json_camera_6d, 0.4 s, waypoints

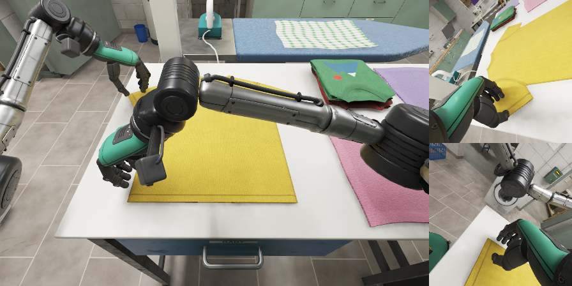R -148 71 388, 0 65 76, -100 -1 1, 30, tips 15 25 125, 21 69 125, 4 70 125, -12 70 122, -28 72 109. L -225 -150 573, 0 65 76, -89 35 -30, 29, tips 15 -25 124, 21 -69 125, 4 -69 126, -12 -70 122, -28 -72 109. Base. Head 0 42. Camera 1282, 0 -65 -76
{"right": {"position": [-0.148, 0.071, 0.388], "rotation": [-0.010, 0.761, -0.649, -1.000, -0.007, 0.008], "gripper": 0.030, "thumb": [0.015, 0.025, 0.125], "index": [0.021, 0.069, 0.125], "middle": [0.004, 0.070, 0.125], "ring": [-0.012, 0.070, 0.122], "little": [-0.028, 0.072, 0.109]}, "left": {"position": [-0.225, -0.150, 0.573], "rotation": [0.462, 0.677, -0.573, -0.887, 0.349, -0.302], "gripper": 0.029, "thumb": [0.015, -0.025, 0.124], "index": [0.021, -0.069, 0.125], "middle": [0.004, -0.069, 0.126], "ring": [-0.012, -0.070, 0.122], "little": [-0.028, -0.072, 0.109]}, "base": [0.000, 0.000, 0.000], "head": [-0.002, 0.734]}

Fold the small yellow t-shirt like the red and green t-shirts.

{"right": {"position": [-0.146, 0.086, 0.404], "rotation": [-0.011, 0.761, -0.649, -1.000, -0.007, 0.008], "gripper": 0.030, "thumb": [0.015, 0.024, 0.125], "index": [0.021, 0.069, 0.125], "middle": [0.004, 0.070, 0.125], "ring": [-0.012, 0.070, 0.122], "little": [-0.028, 0.072, 0.109]}, "left": {"position": [-0.223, -0.137, 0.592], "rotation": [0.462, 0.677, -0.573, -0.887, 0.350, -0.301], "gripper": 0.030, "thumb": [0.015, -0.024, 0.124], "index": [0.021, -0.069, 0.125], "middle": [0.004, -0.069, 0.126], "ring": [-0.012, -0.070, 0.122], "little": [-0.028, -0.072, 0.109]}, "base": [0.000, 0.000, 0.000], "head": [-0.003, 0.734]}
